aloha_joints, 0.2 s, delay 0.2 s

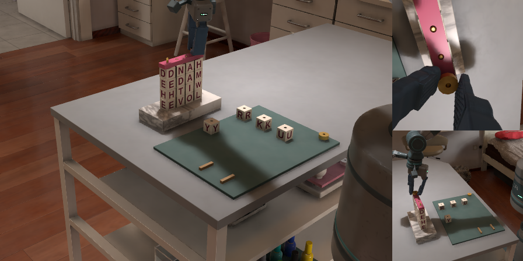R joints -1 55 71 -7 45 116, 747 -15 182, 18 -7 -98, 92 -35 19, 24. Torso joints 220. Base. Camera -387 827 679, 70 -53 -47, -59 -81 2
[-0.021, 0.958, 1.239, -0.117, 0.779, 2.032, 0.27, 0.220, 0.000, 0.000, 0.000]

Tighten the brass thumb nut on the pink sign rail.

[-0.040, 0.981, 1.192, -0.207, 0.859, 2.575, 0.43, 0.220, 0.000, 0.000, 0.000]
